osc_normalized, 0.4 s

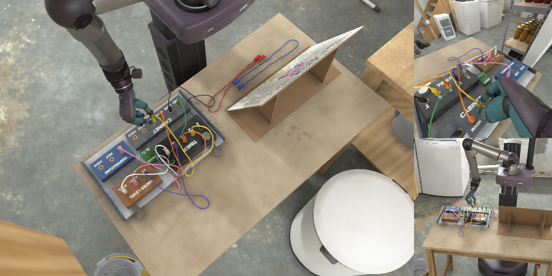R 143 -292 64, 40 42 -81, 51 -84 -19, 1, tips 11 33 125, 17 54 126, 7 45 65, -10 42 58, -22 41 53. Base. Camera 698 -431 1149, -33 20 -92, 63 78 -5

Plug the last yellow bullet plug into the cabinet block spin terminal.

[0.001, 0.001, -0.005, 0.000, 0.000, 0.000, 1.00, 0.004, -0.008, 0.003, -0.003, 0.010, 0.000, 0.000, -0.002, 0.006, 0.001, 0.001, 0.014, -0.001, -0.001, 0.008, 0.000, 0.000, 0.000]
